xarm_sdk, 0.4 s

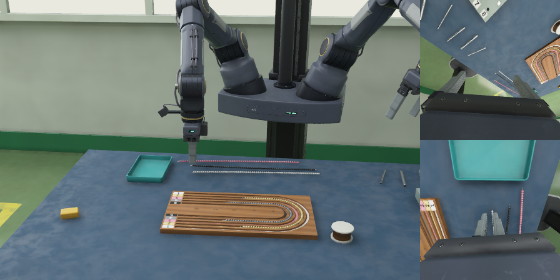R 591 -174 872, 2 -1 -100, -96 -27 -2, 13. L 511 408 1046, -7 -36 -93, 82 -56 16, 110. Camera 1914 295 1494, -89 -28 -37, -30 96 -1
right.set_servo_cartesian([591.0, -174.1, 872.4, -178.8, -0.7, -74.5])
right.set_gripper_position(98)
left.set_servo_cartesian([510.9, 408.0, 1045.8, 170.4, 19.4, 52.5])
left.set_gripper_position(850)

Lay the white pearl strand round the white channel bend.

right.set_servo_cartesian([584.9, -180.0, 867.4, -179.7, -0.1, -74.6])
left.set_servo_cartesian([511.0, 408.2, 1045.6, 170.4, 19.4, 52.5])
